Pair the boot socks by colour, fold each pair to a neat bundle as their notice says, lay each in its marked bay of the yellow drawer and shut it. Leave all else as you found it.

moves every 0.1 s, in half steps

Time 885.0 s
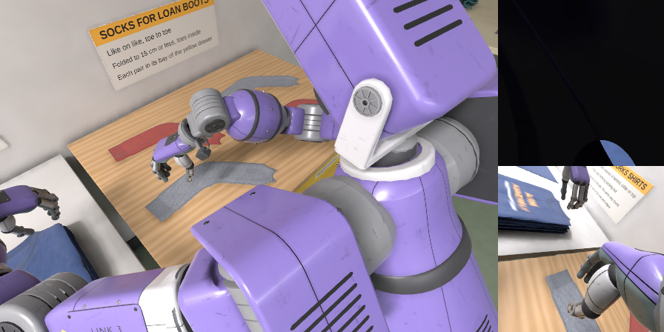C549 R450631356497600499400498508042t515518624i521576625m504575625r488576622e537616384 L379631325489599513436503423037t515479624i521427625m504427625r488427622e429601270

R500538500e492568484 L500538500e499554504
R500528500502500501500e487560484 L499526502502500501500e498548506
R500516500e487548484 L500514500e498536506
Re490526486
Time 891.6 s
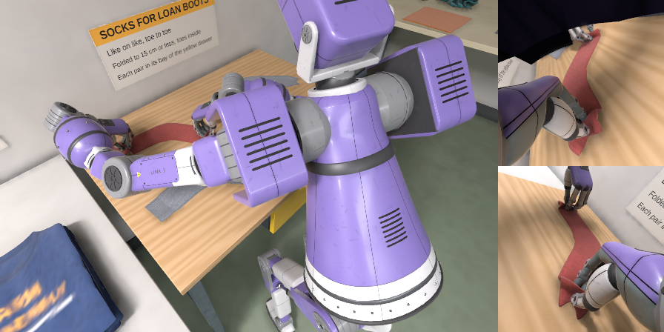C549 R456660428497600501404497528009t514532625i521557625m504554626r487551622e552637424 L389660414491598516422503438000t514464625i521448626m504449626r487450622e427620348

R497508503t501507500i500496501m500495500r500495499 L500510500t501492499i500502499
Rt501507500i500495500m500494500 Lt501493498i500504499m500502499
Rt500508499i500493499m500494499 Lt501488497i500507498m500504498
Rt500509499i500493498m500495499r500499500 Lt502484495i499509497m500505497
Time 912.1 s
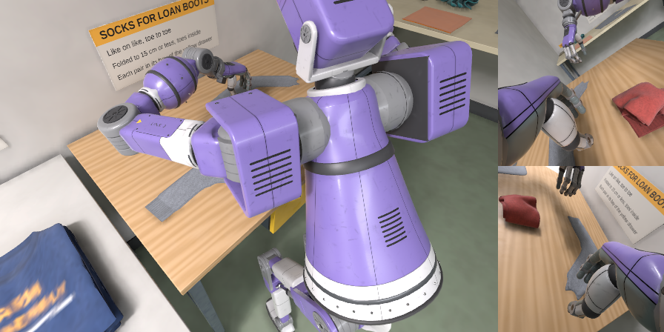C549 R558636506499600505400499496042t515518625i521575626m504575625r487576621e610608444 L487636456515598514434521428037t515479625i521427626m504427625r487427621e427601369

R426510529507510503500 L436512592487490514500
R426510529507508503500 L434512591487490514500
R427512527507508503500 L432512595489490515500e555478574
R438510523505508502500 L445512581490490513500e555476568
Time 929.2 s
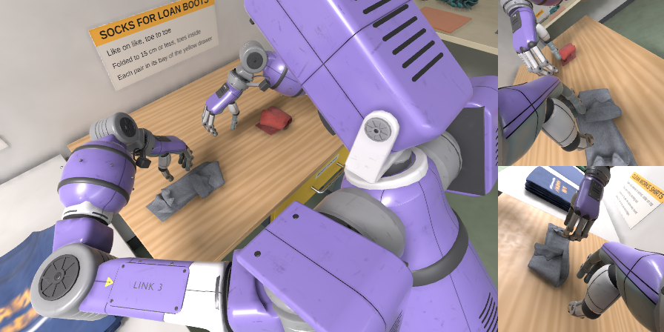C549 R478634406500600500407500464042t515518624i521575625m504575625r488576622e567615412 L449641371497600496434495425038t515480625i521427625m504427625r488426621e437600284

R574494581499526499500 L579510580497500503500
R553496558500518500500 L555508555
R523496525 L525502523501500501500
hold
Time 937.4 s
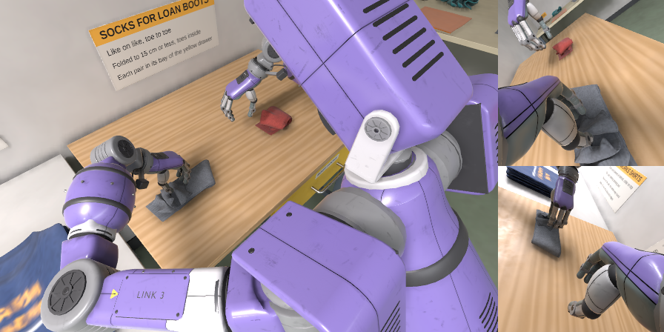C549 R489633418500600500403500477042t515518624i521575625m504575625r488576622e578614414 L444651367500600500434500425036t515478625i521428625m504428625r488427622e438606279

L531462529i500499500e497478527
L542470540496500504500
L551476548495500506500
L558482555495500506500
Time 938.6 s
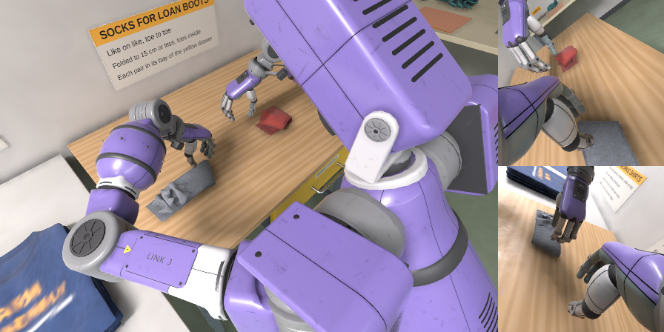C549 R489633418500600500403500477042t515518624i521575625m504575625r488576622e578615414 L461645383495600495434493426038t515480624i521427625m504426625r488426622e440602296

L507568510e509526505
L507562507
L503548503
L501538501t500497500i500503500m500503500r500504500
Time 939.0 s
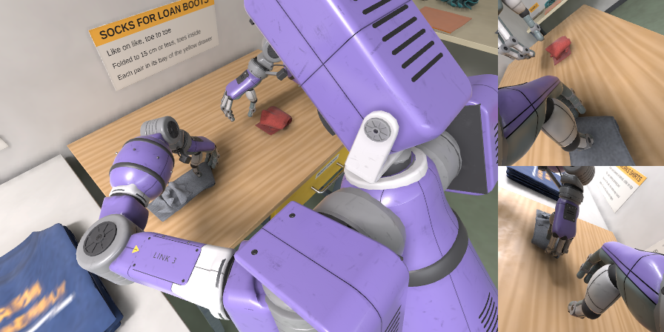C549 R489633418500600500403500477042t515518624i521575625m504575625r488576622e578614414 L462657384495600495433493426038t515480624i521427625m504426625r488426622e442608298

L500520500t500494500i500505500m500505500r500506500
Li500505500m500505500r500506500
Lt500494500i500505500m500505500r500506500
L499506499501500499500t500494500i500505500m500505500r500506500
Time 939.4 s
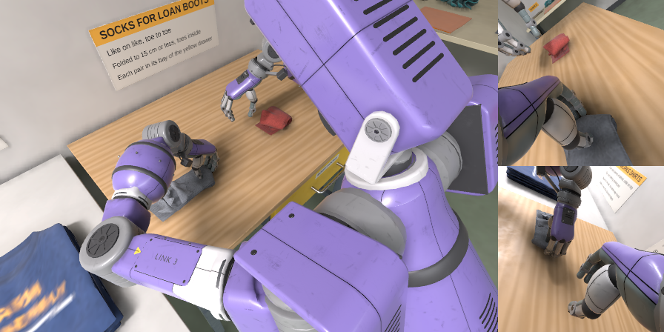C549 R489633418500600500403500477042t515518624i521575625m504575625r488576622e578614414 L462660384495600495434493426030t515477625i521432625m504432625r488433622e442609297

Lt500493500i500505500m500505500r500506500
L497506497t500498499i500505500m500505500r500506499
L497506497500500497500i500505500m500506500r500506499
Li500505500m500506500r500506500
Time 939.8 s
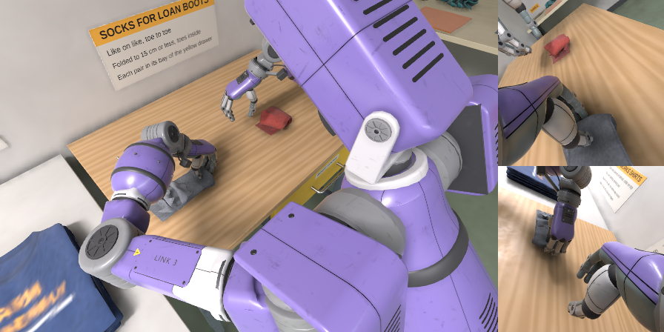C549 R489633418500600500403500477042t515518624i521575625m504575625r488576622e578615414 L461660384496600496434494425024t515477625i521439625m504438626r487440621e442609297

L499506499501500499500i500505500m500506500r500505500
L497506497501500499500i500506500m500506499r500505500
Li500506500m500507499r500506500
Li500506500m500506499r500506500
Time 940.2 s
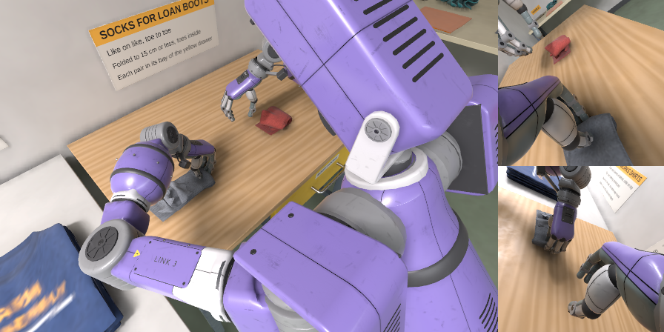C549 R489633418500600500403500477042t515518624i521575625m504575625r488576622e578615414 L461660384497600497434495425018t515477624i521444626m504443626r487445622e442609296

L498506496501500499500i500507499m500506499r500506500
L497506494i500507498m500506499r500505499
Lm500506499
L496502496500500497500m500506500
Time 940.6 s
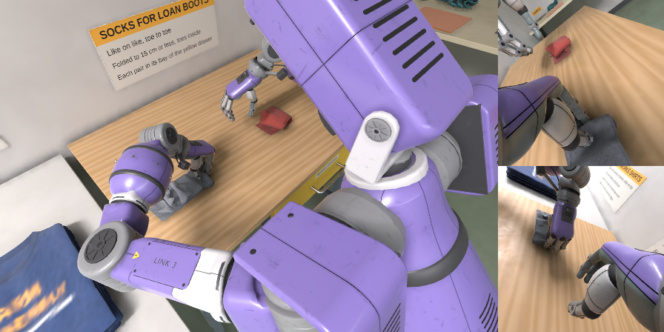C549 R489633418500600500403500477042t515518624i521575625m504575625r488576622e578614414 L461660384497600498433496425012t515477624i521451625m504449626r487452622e442610296

L488478486503500494500t500492499m500501499
L478454477507500493500t501487498i499505498m500502498
L469440468512500490500t501483497i499507497m500503497
L464440463517500485500
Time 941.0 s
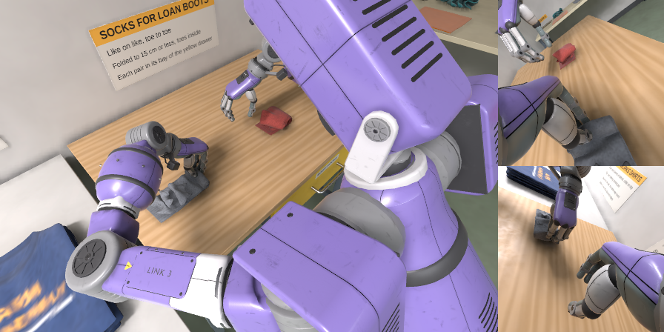C549 R489633418500600500403500477042t515518624i521575625m504575625r488576622e578615414 L457652380502600503433503425007t516472624i521452625m504450625r487453621e439608289

L456450456518500481500e488494434
L451458450519500480500i499508497m501504499e491498431
L448468448522500480500t500488497e497506431
L446480444523500478500t500488497i498509496m501505498e501512435
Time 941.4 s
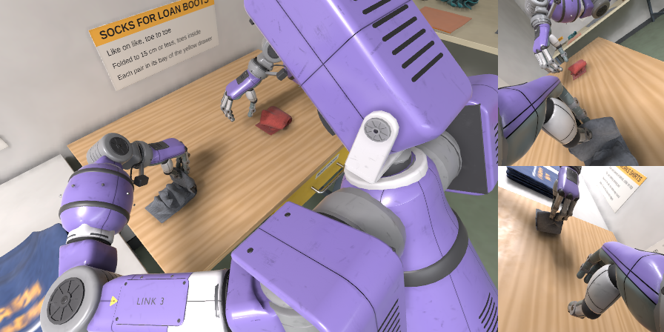C549 R489633418500600500403500477042t515518624i521575625m504575625r488576622e578615414 L448642370515597517435523427006t516471624i522451625m504450626r487453621e438608275

L445488442525500477500t500487497m500505498
L445500442523500475500
L446516446522500477500
L450528450522500480500
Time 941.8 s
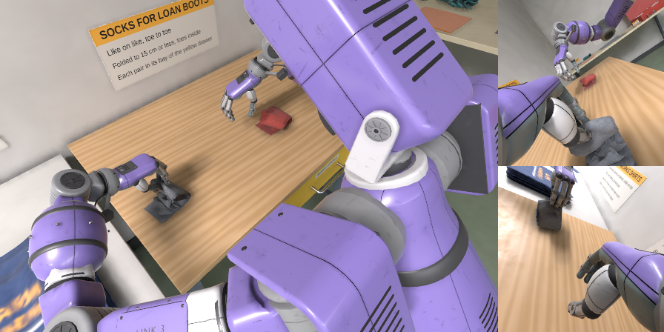C549 R489633418500600500403500477042t515518624i521575625m504575625r488576622e578614414 L438642359530589534441546433005t516471624i521451625m504451626r487453621e440612264

L458544457518500484500
L468550467511500488500i500509497
L480540478505502494500t500491498i500503499m500499499r500495501
L490520488t500498499i500491501m500489500r499486501
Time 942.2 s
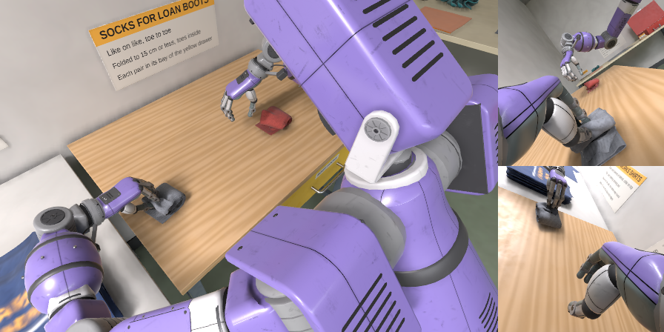C549 R489633418500600500403500477042t515518624i521575625m504575625r488576622e578614414 L431650351538582543446557439005t516470624i522451625m504450626r487452622e442618263

L498506496500500500500t499503500i500484501m500484500r500484501
L500502500t499504500i499483500m501484499r501490499
Lt499504500i499487498r501491499
Li500495499m500497500
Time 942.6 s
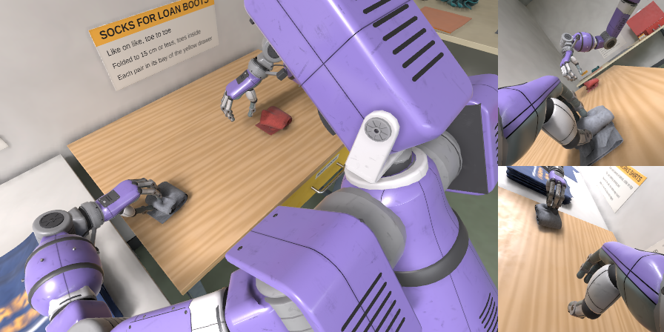C549 R489633418500600500403500477042t515518624i521575625m504575625r488576622e578614414 L430651351538582543446558439026t515473624i521433625m504432625r488436621e443618263

Li500499500
Lt500502500i500500501m500499500r500497500
L493484490t500507500i500494500m500493500r500493500
L480464478t500501500i500499500m500499500r500499500e491476486
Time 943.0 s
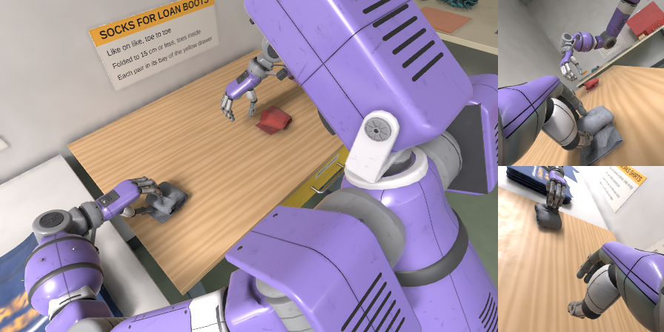C549 R489633418500600500403500477042t515518624i521575625m504575625r488576622e578614414 L430650350538582543446557439032t515476624i521430625m504430625r488429621e442617262

L474446472495500506500t500501500m500499500r500499500e487462482
L478440477486500512500t500499500i500502500m500502500r500501500e487456485
L487440485479498519500e487452485
L493444490477498522500
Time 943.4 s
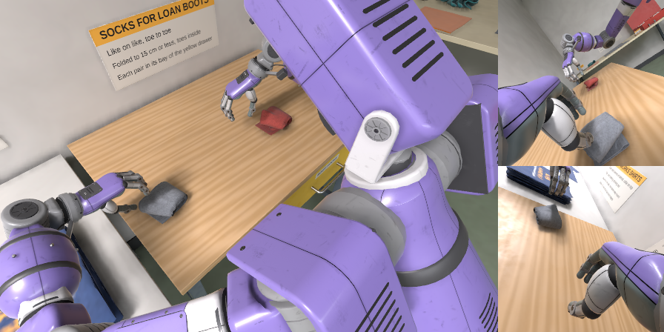C549 R489633418500600500403500477042t515518624i521575625m504575625r488576622e578614414 L425638345531588536442547434032t515477624i521430625m504430625r488429621e440608258

L497460492485488516500
L497472492499474507500
L500490489508466500500
L500496489511464500500
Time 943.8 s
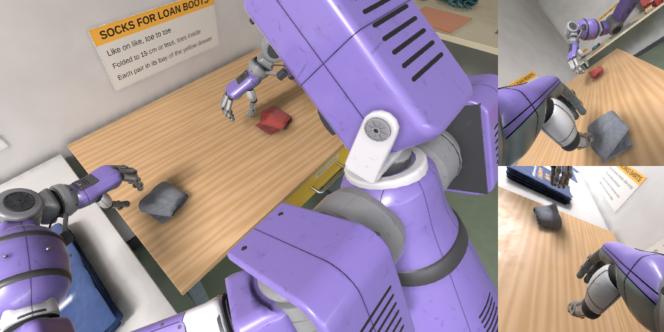C549 R489633418500600500403500477042t515518624i521575625m504575625r488576622e578614414 L424632343519591536450540423032t515477624i521430625m504430625r488429621e441604250

L501500490511464500500
L501500490511464500500
L501502490511464500500
L501502490513462501500
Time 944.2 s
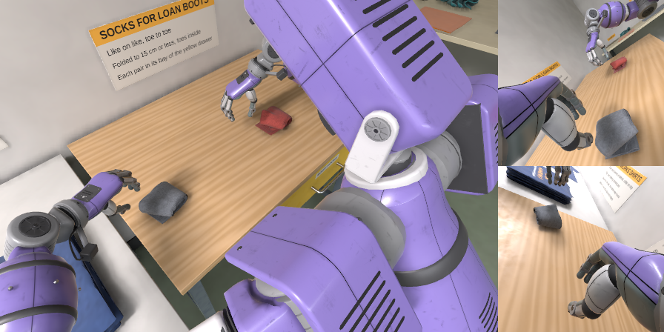C549 R489633418500600500403500477042t515518624i521575625m504575625r488576622e578614414 L424632342508588546472546416032t515477624i521430625m504430625r488429621e446599236

L500502492513464501500
L501502493511464500500
L501502493511464500500
L503502491511464500500
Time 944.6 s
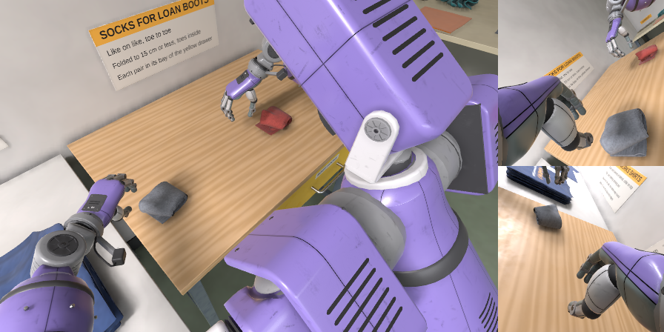C549 R489633418500600500403500477042t515518624i521575625m504575625r488576622e578614414 L424632340494584554494554416032t515477624i521430625m504430625r488429621e451592227

L500504492510468501500
L500502494507476501500
L503496500508482500500
L503496500508482500500
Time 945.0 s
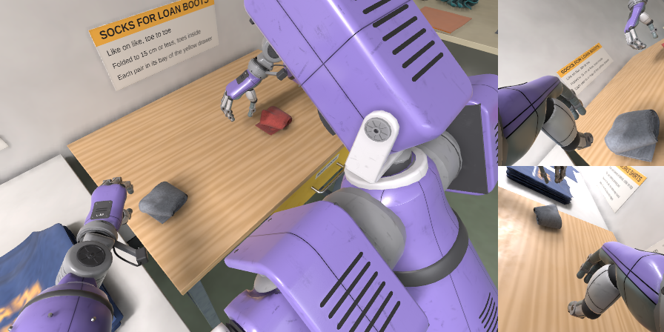C549 R489633418500600500403500477042t515518624i521575625m504575625r488576622e578614414 L424633339484581557508558419032t515477624i521430625m504430625r488429621e453588224

L501502496506476500500
L500504494506468500500
L501506493507464501500
L503502494510464501500
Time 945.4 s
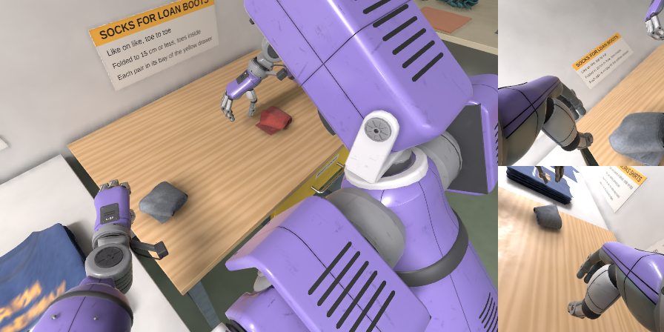C549 R489633418500600500403500477042t515518624i521575625m504575625r488576622e578614414 L424633338471577557526563427032t515477624i521430625m504430625r488429621e453587223

L503502494511464500500
L501502493511464500500
L500500494510464501500
L501502496510464501500
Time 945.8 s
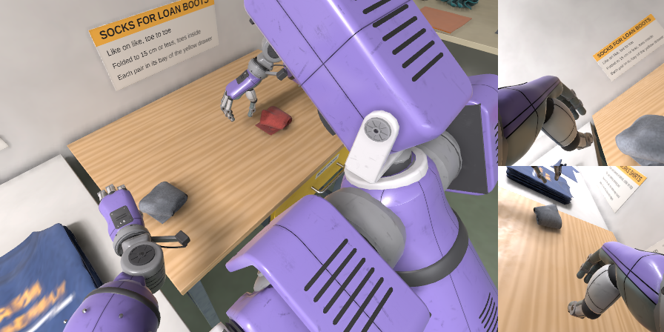C549 R489633418500600500403500477042t515518624i521575625m504575625r488576622e578614414 L423633337459573554541568439032t515477624i521430625m504430625r488429621e453592225

L501502496508472500500
hold
hold
L500500500
B500499500
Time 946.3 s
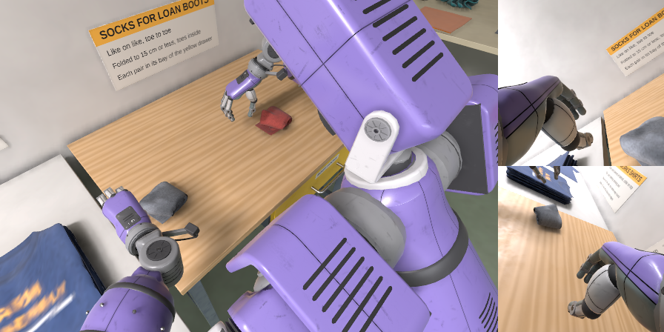C549 R489633418500600500403500477042t515518624i521575625m504575625r488576622e578614414 L423633336450571550550571450032t515477624i521430625m504430625r488429621e452597226

B498496500
B496492500
B494488500
B492484500
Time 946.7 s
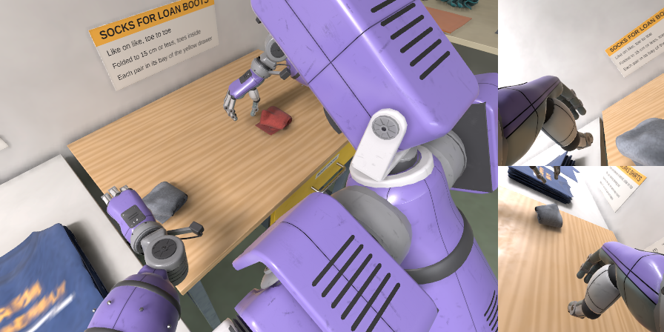C549 R492633419500600500403500477042t515518624i521575625m504575625r488576622e581614415 L426633337451571550550571450032t515477624i521430625m504430625r488429621e455597227

B490480500
B488477500
B487474501
B486472501
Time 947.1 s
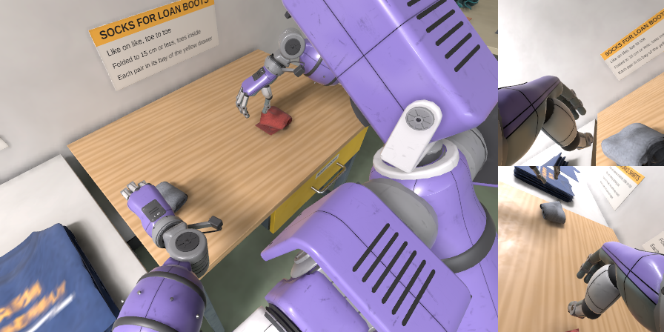C549 R501633422500600500403500477042t515518624i521575625m504575625r488576622e591614418 L435633340450571550550571450032t515477624i521430625m504430625r488429621e465597230

B484469500
B483467500
B482465500
B482463501
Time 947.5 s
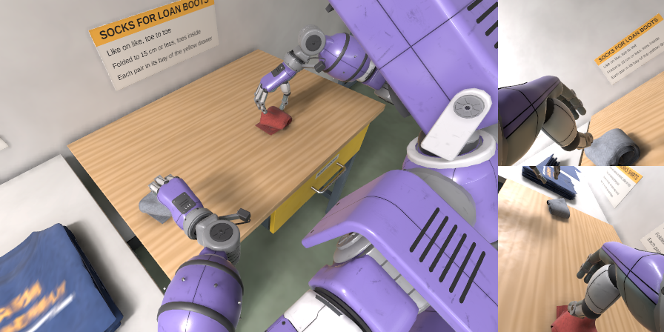C549 R515633426500600500403500477042t515518624i521575625m504575625r488576622e606614423 L449633344450571550550571450032t515477624i521430625m504430625r488429621e480597235

B481462501
B480461501
B480461500
B480460500
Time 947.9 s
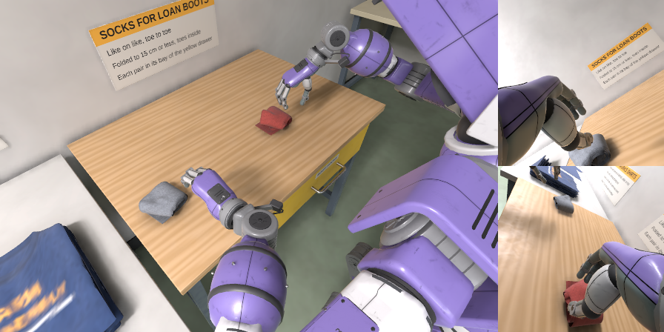C549 R534633432500600500403500476042t515518624i521575625m504575625r488576622e623614429 L469633350450571550550571450032t515477624i521430625m504430625r488429621e498597240

B480460500
B480461501
B481462501
B482464500
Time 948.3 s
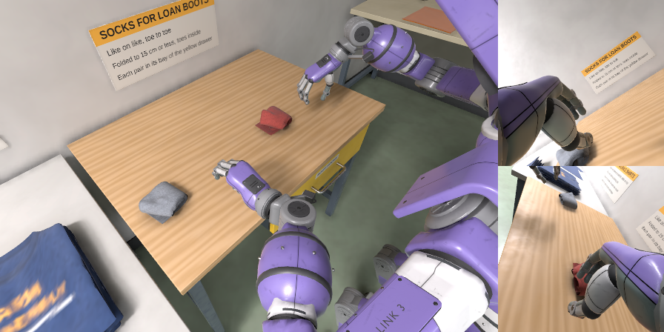C549 R552633438500600500403500476042t515518624i521575625m504575625r488576622e641614434 L486633355450571550550571450032t515477624i521430625m504430625r488429621e515597246

B483466500
B483468500
B485470501
B486472501
